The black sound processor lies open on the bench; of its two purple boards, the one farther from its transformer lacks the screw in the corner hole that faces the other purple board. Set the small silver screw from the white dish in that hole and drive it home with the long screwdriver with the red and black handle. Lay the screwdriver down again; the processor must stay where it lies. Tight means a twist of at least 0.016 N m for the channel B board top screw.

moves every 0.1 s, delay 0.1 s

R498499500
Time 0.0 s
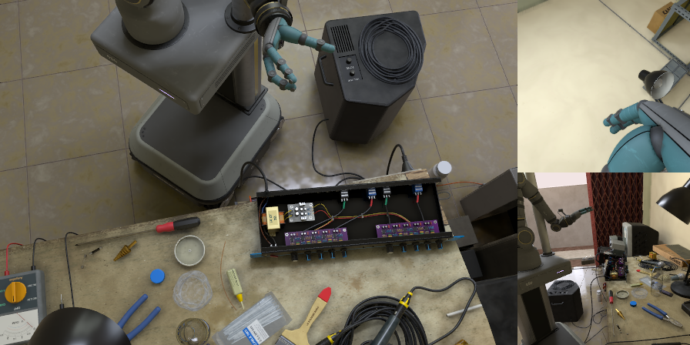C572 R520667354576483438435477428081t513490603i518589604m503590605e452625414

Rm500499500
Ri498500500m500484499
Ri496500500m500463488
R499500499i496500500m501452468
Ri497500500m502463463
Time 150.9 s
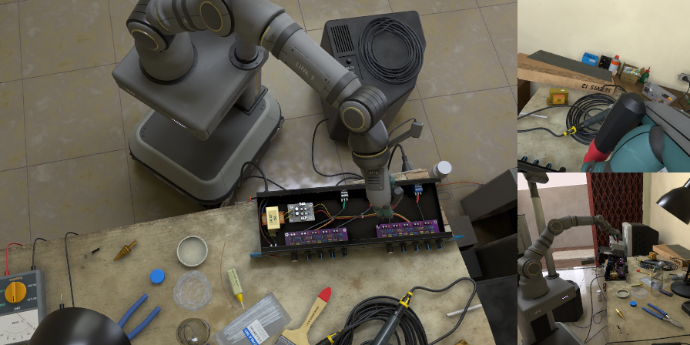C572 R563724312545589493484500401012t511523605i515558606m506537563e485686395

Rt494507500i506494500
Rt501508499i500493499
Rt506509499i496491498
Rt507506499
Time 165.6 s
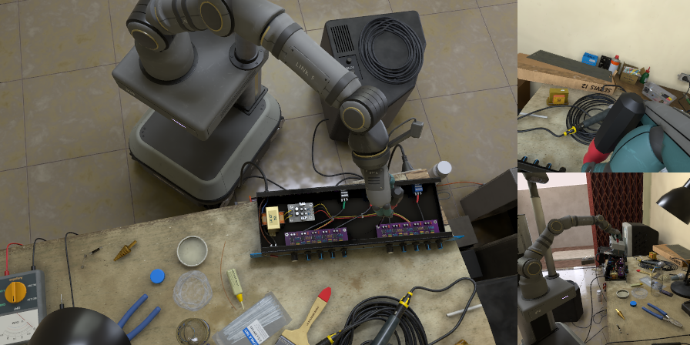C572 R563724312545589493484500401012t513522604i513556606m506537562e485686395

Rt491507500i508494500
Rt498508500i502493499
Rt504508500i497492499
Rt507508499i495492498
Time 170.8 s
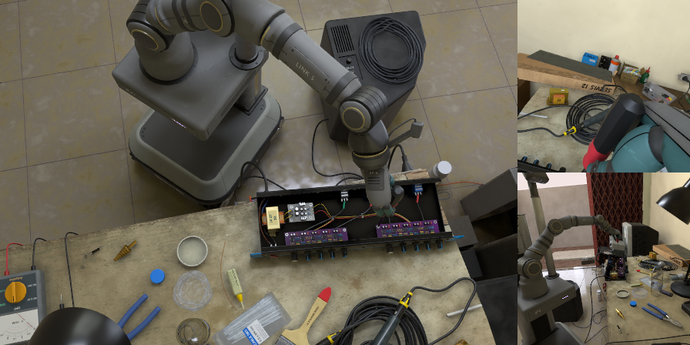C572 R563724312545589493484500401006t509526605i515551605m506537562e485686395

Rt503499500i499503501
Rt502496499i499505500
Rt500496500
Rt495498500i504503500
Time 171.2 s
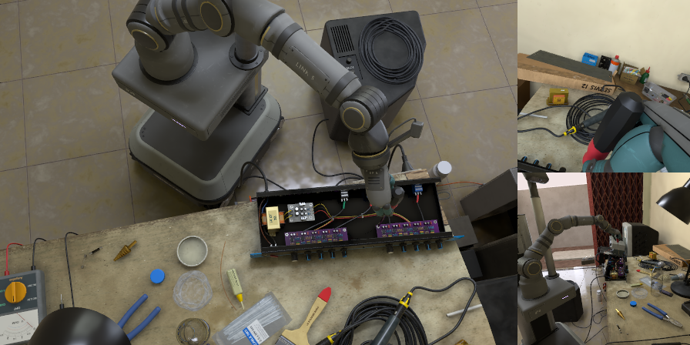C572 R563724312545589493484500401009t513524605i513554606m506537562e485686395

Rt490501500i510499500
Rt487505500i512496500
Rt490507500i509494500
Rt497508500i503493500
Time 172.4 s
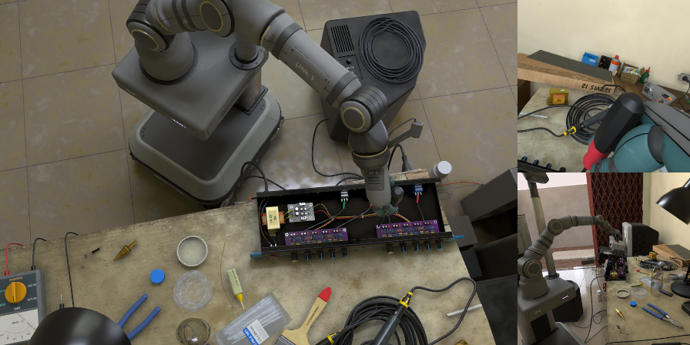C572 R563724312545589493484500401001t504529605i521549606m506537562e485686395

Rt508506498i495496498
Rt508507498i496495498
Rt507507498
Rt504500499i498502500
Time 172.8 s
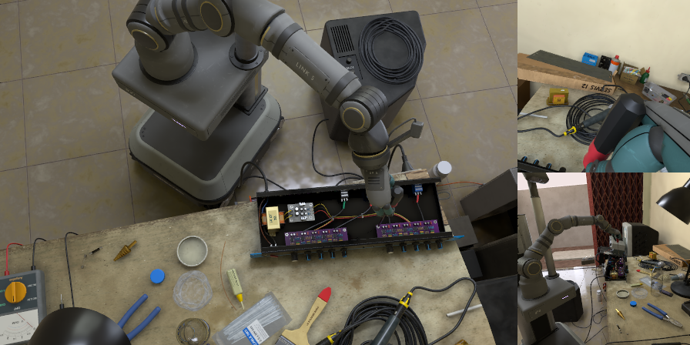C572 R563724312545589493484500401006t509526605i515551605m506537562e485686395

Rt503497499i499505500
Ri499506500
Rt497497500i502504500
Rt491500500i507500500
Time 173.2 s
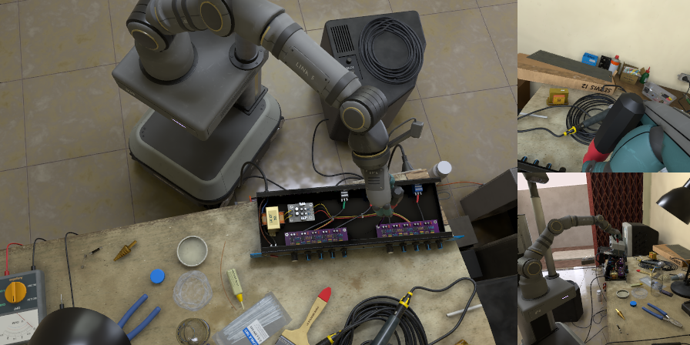C572 R563724312545589493484500401010t514523604i513555605m506537562e485686395

Rt487503500i511496500
Rt488506500i511494500
Rt494507500i506494500
Rt501508500i500493499
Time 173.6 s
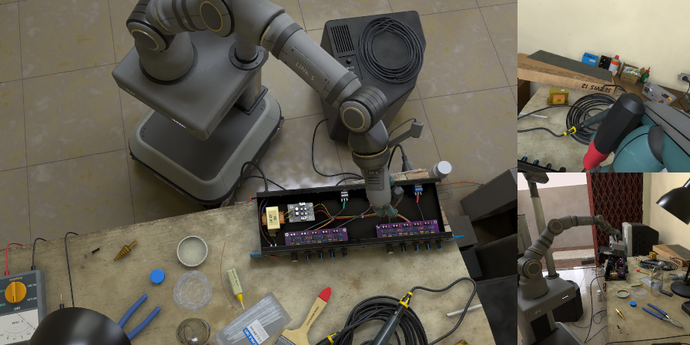C572 R563724312545589493484500401008t502525604i523554606m506537562e485686395

Rt506509500i496492499
Rt508506500i496494499
Ri496495499
Rt506503499i496496498
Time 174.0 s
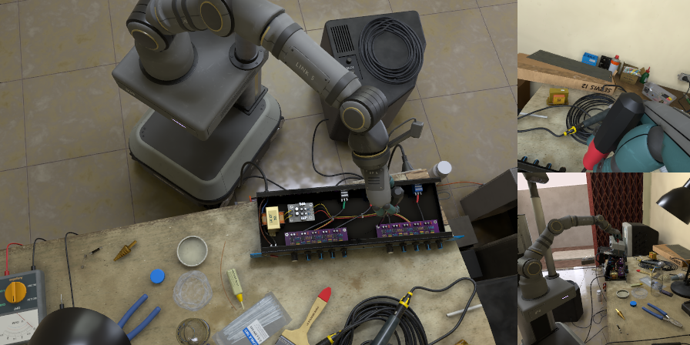C572 R563724312545589493484500401000t502531605i523549606m506537562e485686395

Rt506503499i496496498
Rt508504499i496496498
Rt508504498i495496498
Rt509505498i495496498
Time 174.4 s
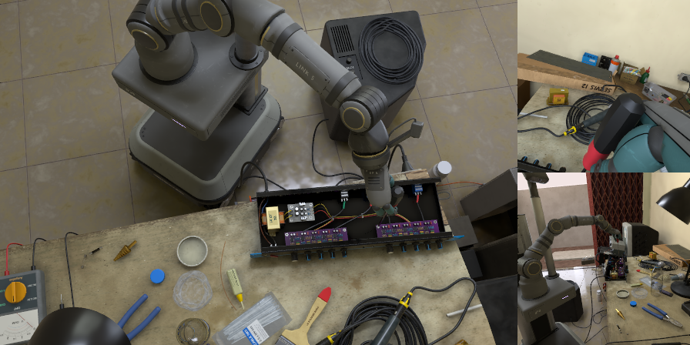C572 R563724312545589493484500401003t504528605i520550606m506537562e485686395

Rt509506498i496495498
hold
Rt504501500i498501501
Rt503499500i498504501
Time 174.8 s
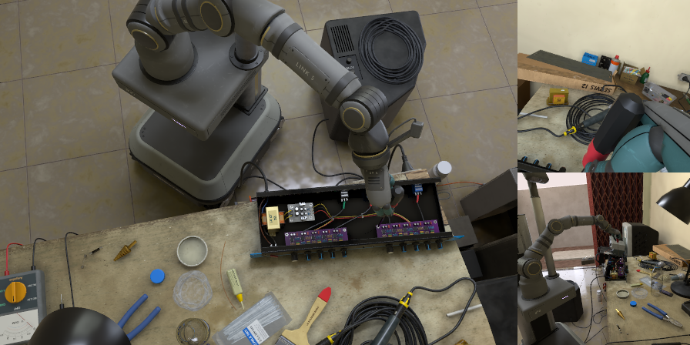C572 R563724312545589493484500401006t510525605i514551605m506537562e485686395

Rt503496499i499505500
Rt500496499i500504499
Rt494498500i505502500
Rt488502500i510498500
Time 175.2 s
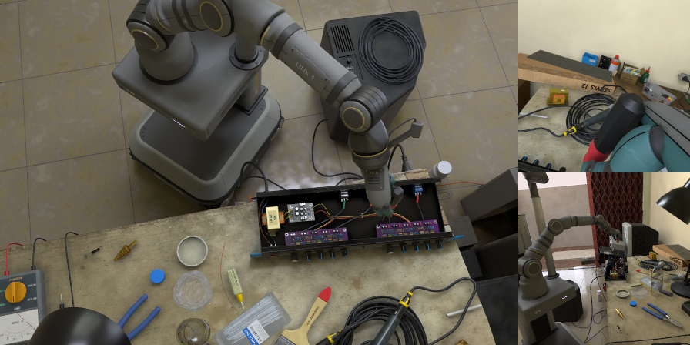C572 R563724312545589493484500401011t514523604i513556606m506537562e485686395

Rt487506500i512495500
Rt491507500i508494500
Rt498508500i502493499
Rt504508500i497492499
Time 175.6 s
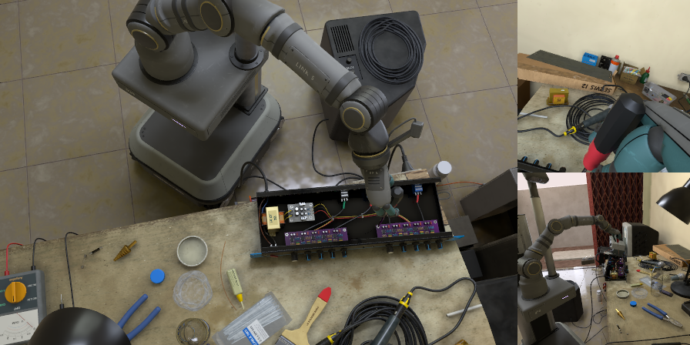C572 R563724312545589493484500401008t502525604i523554606m506537562e485686395

Rt507508499i496492498
Rt507504500i497495499
Ri497496499
Rt507503499i496496498
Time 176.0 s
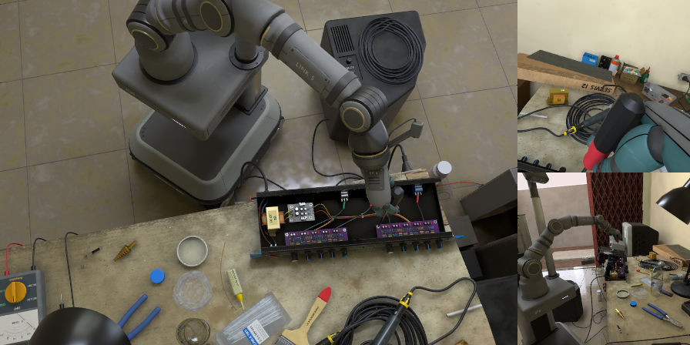C572 R563724312545589493484500401000t502531605i523548606m506537562e485686395

Rt507503499i495496498
Rt508503498i495496498
Rt509504498i495496498
Rt509505498i495496498
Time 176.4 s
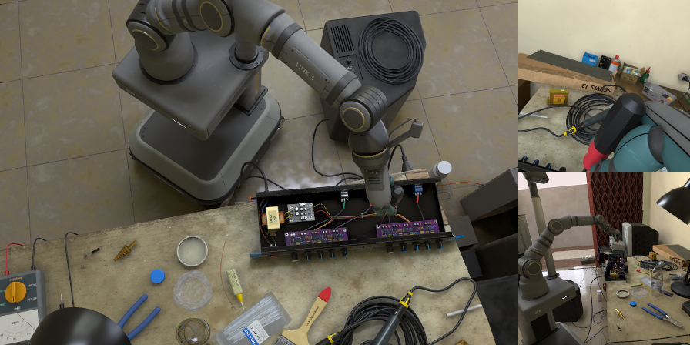C572 R563724312545589493484500401002t504529605i520550606m506537562e485686395

Rt509506499
R498499500t509507499i498495499
Rt507499500i498503500
Rt506496500i498505500
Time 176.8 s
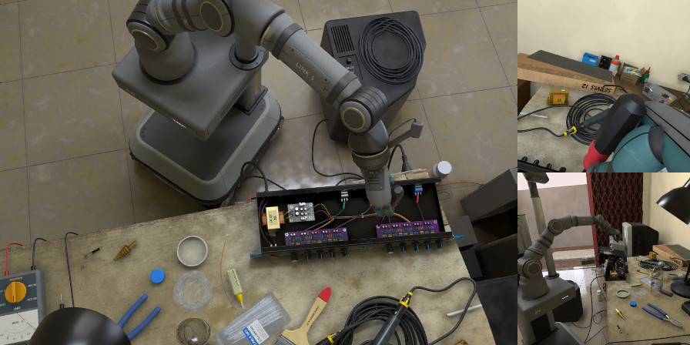C572 R563724312545589493484500401006t508526604i514551605m506537562e485686395

Ri499506500
Rt496496500i503504500
Rt491500500i509500500
Rt487504500i512496500
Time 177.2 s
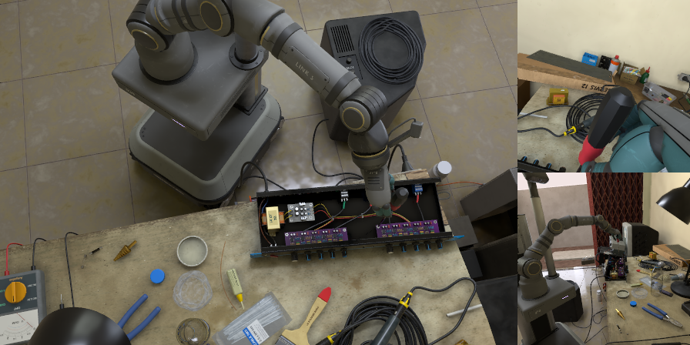C572 R563724312545589493484500401011t513523604i512556605m506537562e485686395

Rt489506500i511495500
Rt495507500i504494500
Rt502508500i498493499
Rt506509499i495491498
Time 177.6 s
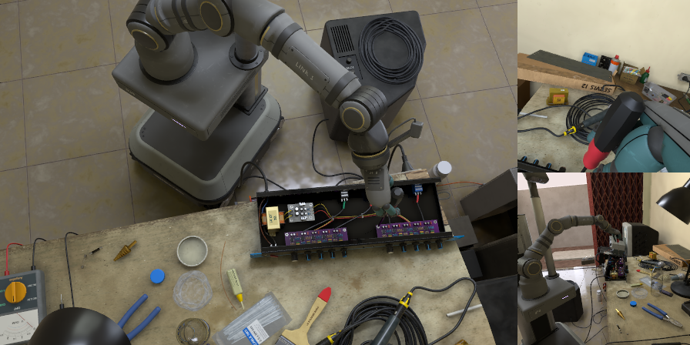C572 R563724312545589493484500401005t500527605i526552606m506537562e485686395

Rt507505500i496494499
hold
Rt506503500i496496499
Rt507503499i496496498
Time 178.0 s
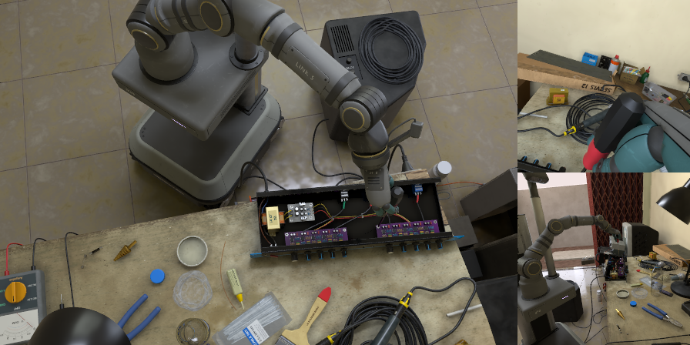C572 R563724312545589493484500401000t503530605i523549606m506537562e485686395

Rt508504499i495496498
Rt509504498i495496498
Rt509505498i495496498
Rt510505498i496495498
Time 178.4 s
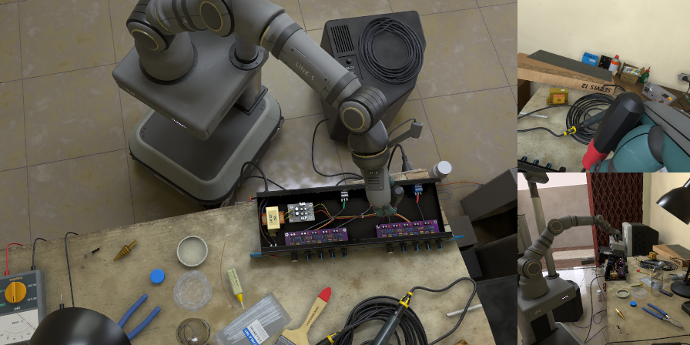C572 R563724312545589493484500401003t505528605i518551606m506537562e485686395

hold
Rt507499500i497501500
Rt507497500i498504500
Rt504495500i499506500
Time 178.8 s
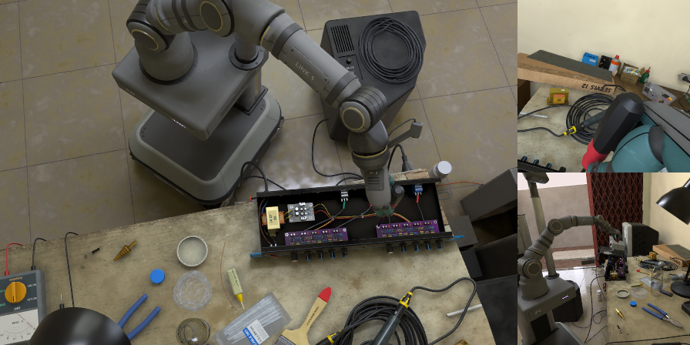C572 R563724312545589493484500401005t510527604i514551605m506537562e485686395

Rt498495500i501506500
Rt492498500i506502500
Rt488503500i511498500
Rt488506500i512494500
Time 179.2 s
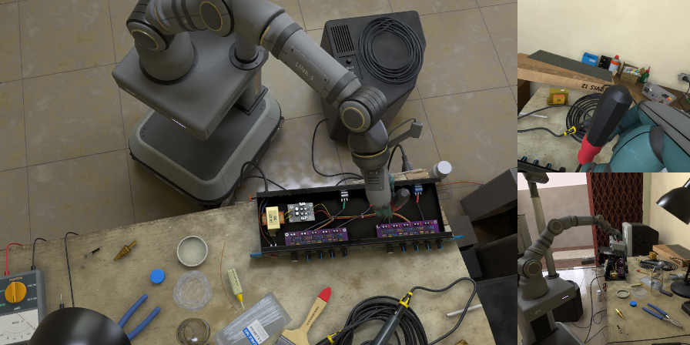C572 R563724312545589493484500401012t511522604i514557605m506537562e485686395

Rt493507500i507494500
Rt500508500i501493499
Rt505508500i496492499
Rt506508500i495492499
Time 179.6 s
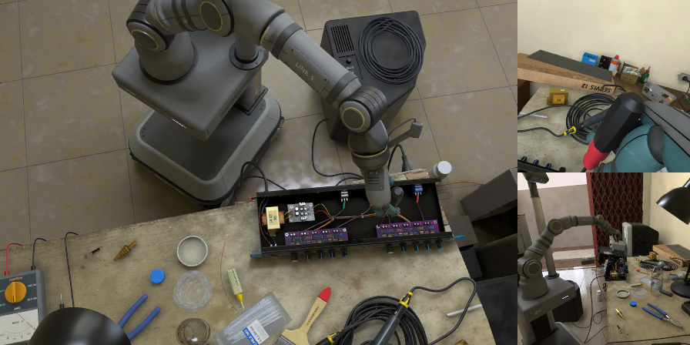C572 R563724312545589493484500401002t500529604i525550605m506537562e485686395

Rt506504500i496495499
Rt506503499i496495498
Rt507503499i496496498
Rt508504499i496496498
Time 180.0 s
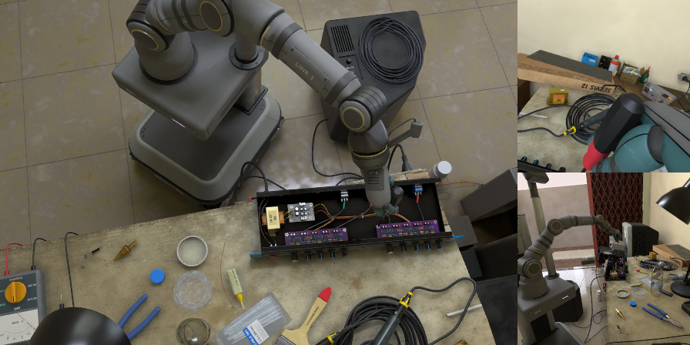C572 R563724312545589493484500401000t502530605i522549606m506537562e485686395

Rt508504499i495496498
Rt509505498i495496498
Rt510505498i495496498
hold
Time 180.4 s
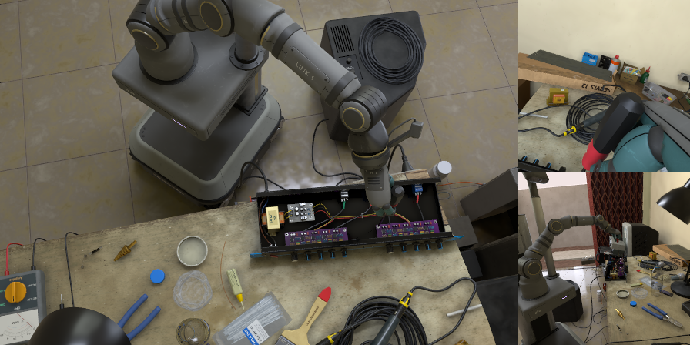C572 R563724312545589493484500401003t505528604i518550606m506537562e485686395

Rt509506499i498495499
Rt505497500i499503500
Rt502494500i499507500
Rt500494500
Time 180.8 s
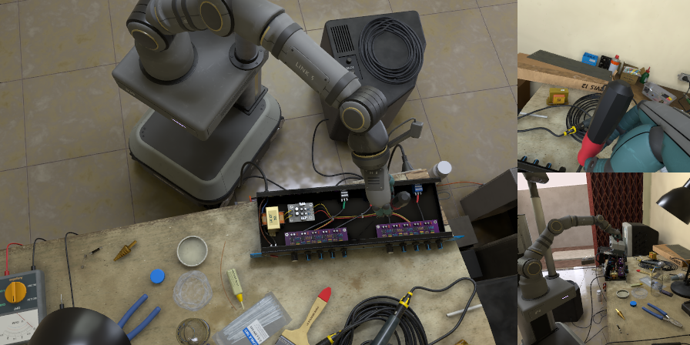C572 R563724312545589493484500401004t514528604i513551605m506537562e485686395

Rt495496500i504504500
Rt489501500i509499500
Rt486505500i512495500
Rt490507500i509494500
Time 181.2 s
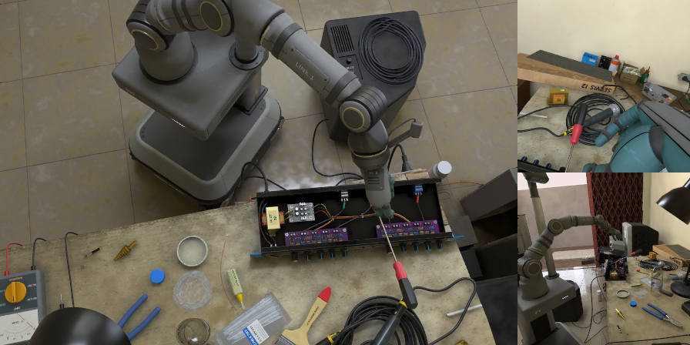C572 R563724312545589493484500401012t511522604i515557605m506537562e485686395

Rt497507500i504493500
Rt503508500i498492499
Rt506508500i495492499
Rt507505500
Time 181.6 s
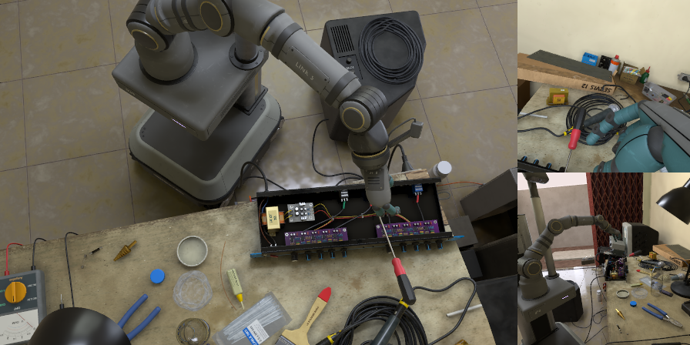C572 R563724312545589493484500401000t501530604i525549605m506537562e485686395

Rt505502500i497498500
Rt504500500
Rt503499499i498501499
Rt503498499i497501499
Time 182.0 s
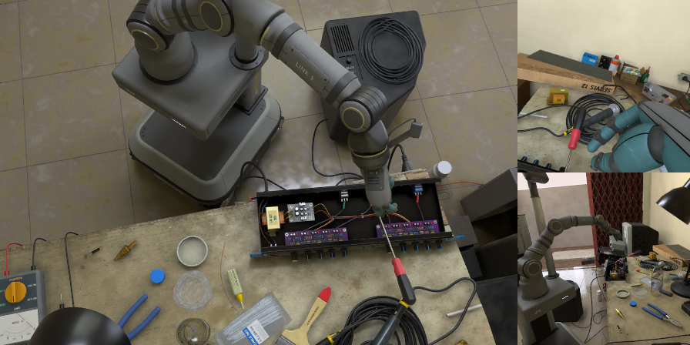C572 R563724312545589493484500401000t508535604i520544605m506537562e485686395

Rt504498499i496502500
Rt504499499i496502500
Rt504500499i497501500
hold
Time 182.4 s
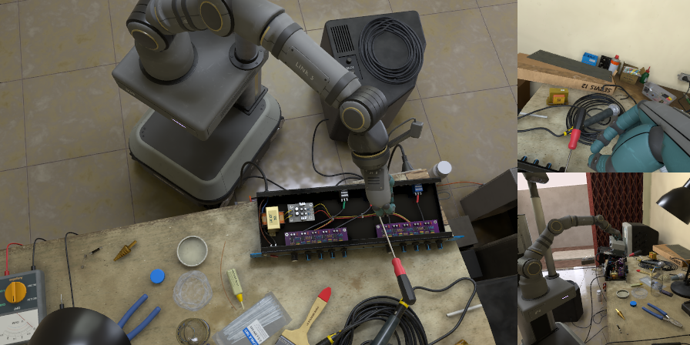C572 R563724312545589493484500401000t512533603i517545604m506537562e485686395

Rt501492502i498507502
Rt500489502i498510502
Rt499489501i498510501
Rt496493500i501506500
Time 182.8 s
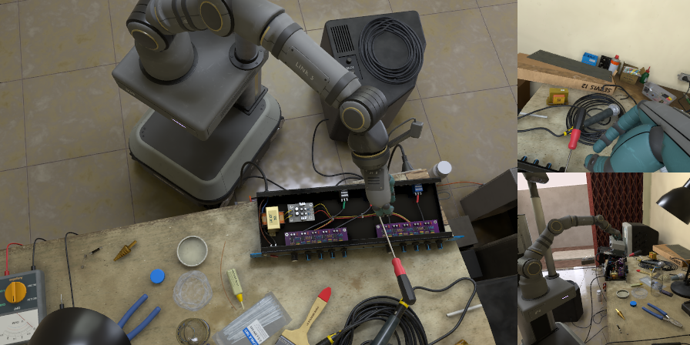C572 R563724312545589493484500401003t514528604i513551605m506537562e485686395

Rt491498500i507502500
Rt487503500i511497500
Rt488506500i512494500
Rt494507500i506493500
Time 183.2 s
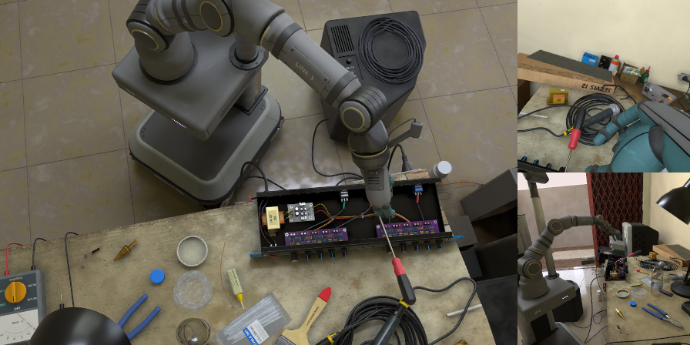C572 R563724312545589493484500401011t506523604i519556606m506537562e485686395

Rt501508500i500493499
Rt506509500i496492499
Rt507506500i495494499
hold
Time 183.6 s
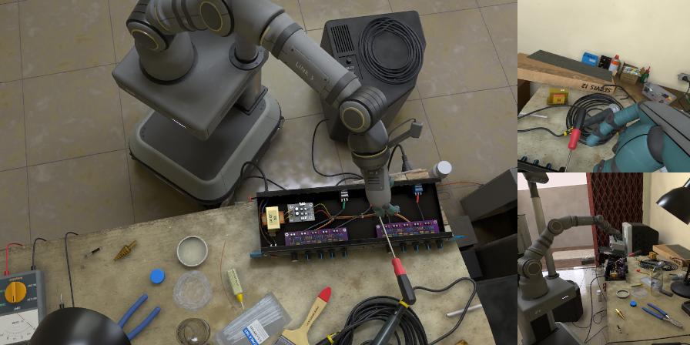C572 R563724312545589493484500401000t501530604i524549605m506537562e485686395

Rt504501499i498499499
Rt503499499i498501499
Rt503499499i497502499
Rt504498499i497502500
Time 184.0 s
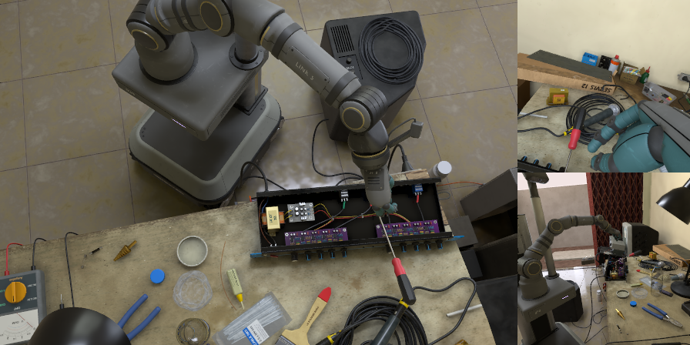C572 R563724312545589493484500401000t508535604i520544604m506537562e485686395

Rt504499499i496501500
Rt504499500i496501501
Rt503500500
Rt501499500
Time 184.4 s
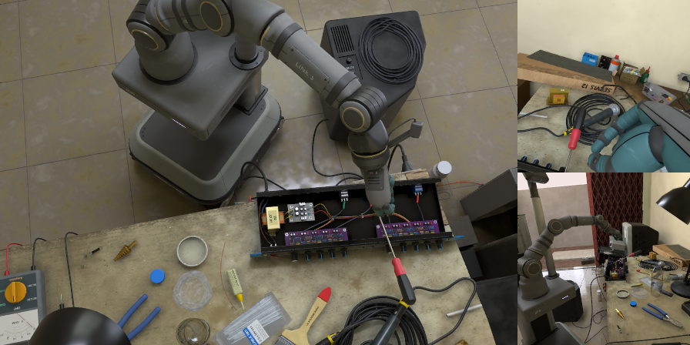C572 R563724312545589493484500401000t513533603i515546604m506537562e485686395

Rt500496500i499503500
Rt500491501i499508501
Rt500489501i498511501
Ri499508501
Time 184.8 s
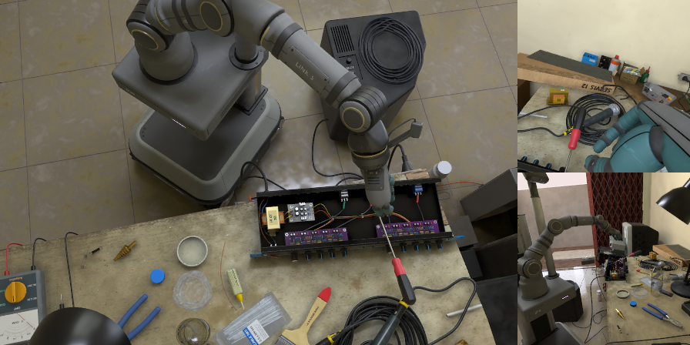C572 R563724312545589493484500401000t514530603i513549605m506537562e485686395

hold
Rt499498501
hold
Rt500501500
Rt499500500
hold
Rt499500500
R499500499498498501500t500495500i500505500
R500501498496496503500
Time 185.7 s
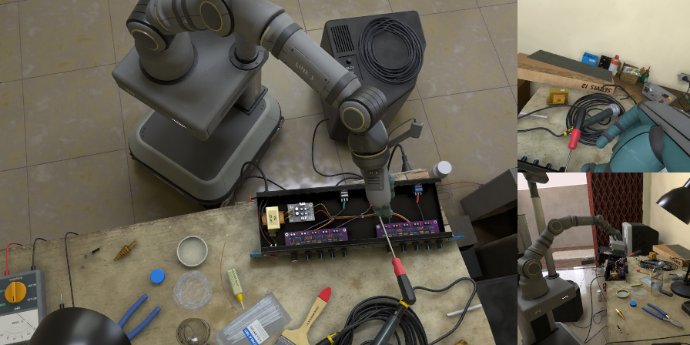C572 R563724312545589493484500401013t513522605i512557606m506537562e485686395

R501503496493492505500
R502504495490488508500
R503505494488485509500
R503505494487484510500
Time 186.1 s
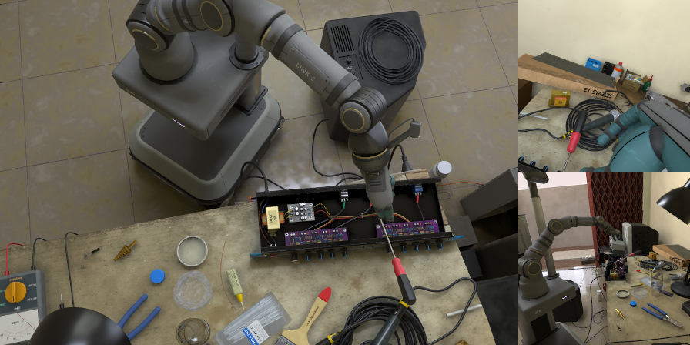C572 R563725311541591490491493401019t513517604i512562606m506537562e486686395

R503506494487483511500
R503506493487483511500
R503507493487483511500
R503507493487484510500
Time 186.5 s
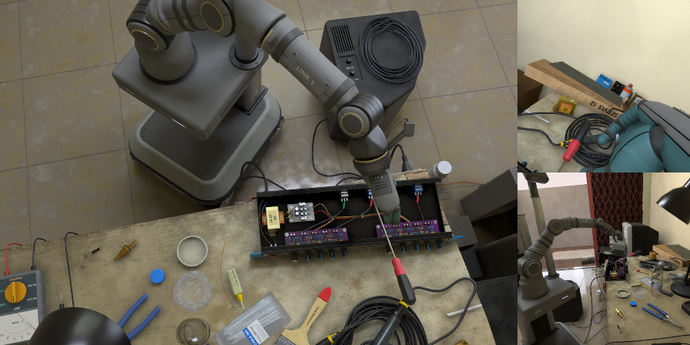C572 R565727309533593484509480402020t513517604i512562606m506537562e486686395

R503507494486484510500
R503506494487483510500
R503507494487483511500
R503507493487483511500
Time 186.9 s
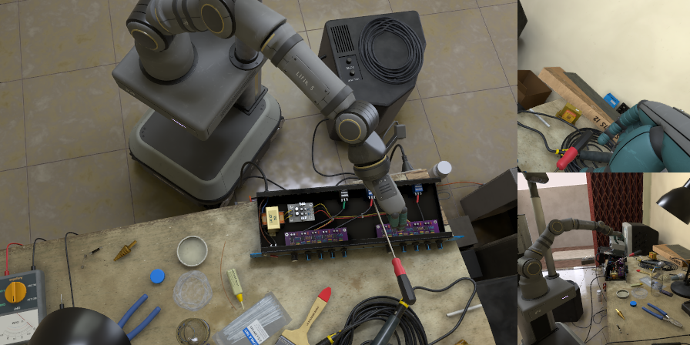C572 R566729307526594475530468410020t513517604i512562606m506537562e486687394

R503508494487483511500
R503508494487484510500
R502508493486484510500
R503509494486483510500
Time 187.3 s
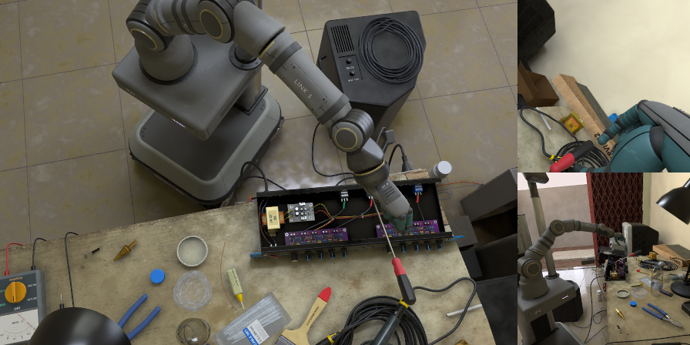C572 R567732304519592465553460425020t513517604i512562606m506537562e485688392

R502510493487483510500
R503510493487483510500
R502511492487484510500
R503511493487484511500
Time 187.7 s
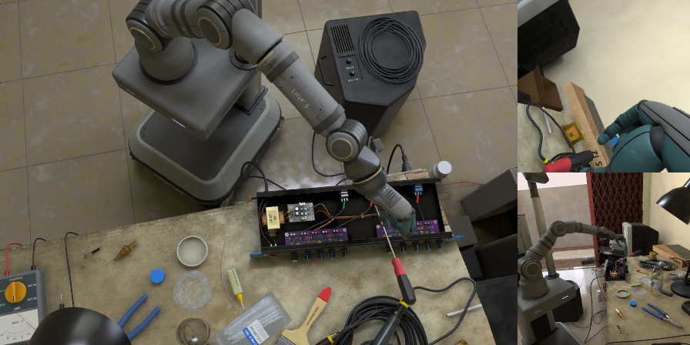C572 R568736302516587454570457443020t513517604i512562606m506537562e484689389

R503513493487483511500
R503513493487483511500
R502514492487483510500
R502515492487483510500
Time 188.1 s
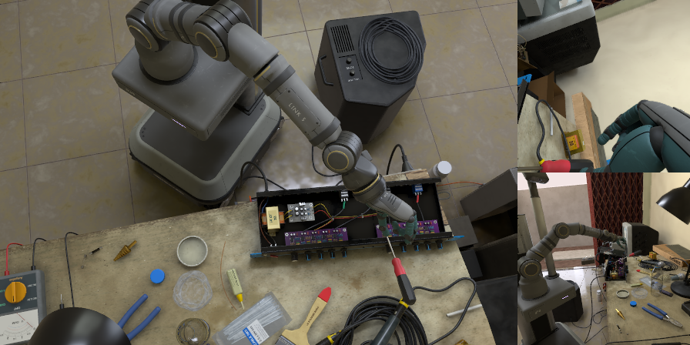C572 R570740299515582444584460464020t513517604i512562606m506537562e483691384

R503515492487483510500
R503515492487483510500
R503515493487483510500
R502515492487483510500
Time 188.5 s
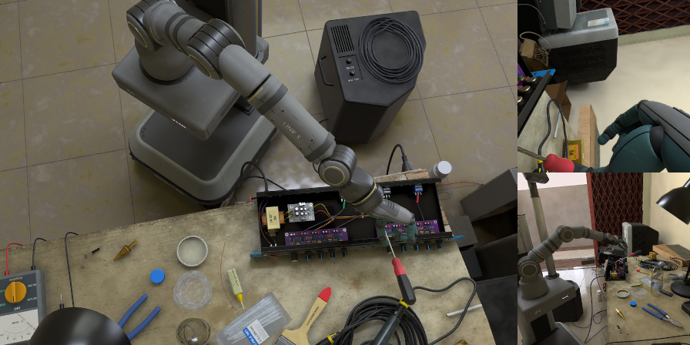C572 R571745296517575436594467487020t513517604i512562606m506537562e479695376

R502515492486483510500
R502514492486484510500
R502511493488486509500
R501509494491488507500
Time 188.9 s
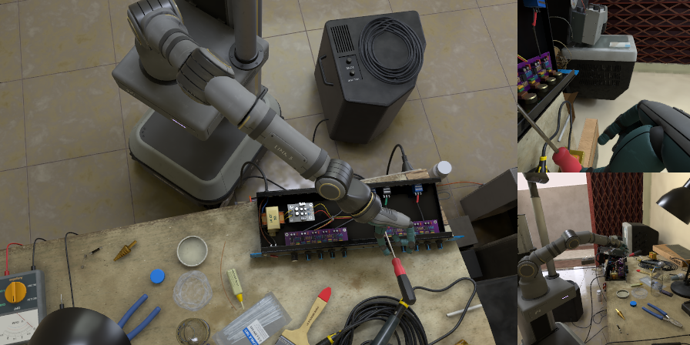C572 R572749294521568429597477506020t513517604i512562606m506537562e474703366

R500506495494492505500
hold
hold
hold
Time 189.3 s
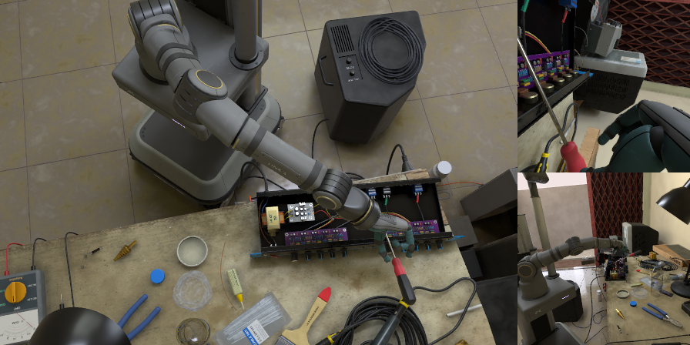C572 R573752292524562425597486520020t513517604i512562606m506537562e471711361

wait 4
R499499501
hold
R499498501
hold
hold
hold
